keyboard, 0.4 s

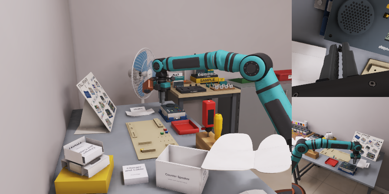R 84 429 1497, 0 100 -1, 66 -1 -75, 8. Camera 515, -1 26 97, 100 4 0

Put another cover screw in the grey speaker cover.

> d1 w7 x8
